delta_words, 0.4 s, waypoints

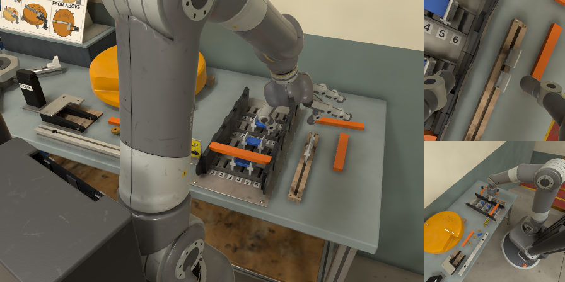R 216 551 761, 30 92 25, 95 -31 -3, 76, tips 0 -58 176, 30 124 157, 0 41 178, -30 124 157. Base. Camera 672, 0 63 78, 100 0 0

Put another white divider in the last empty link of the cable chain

R right 21 near 33 tipaway 11 cw 19 tipleft 1 close 35t500518500i500500500m500481500r500500500 B500500500
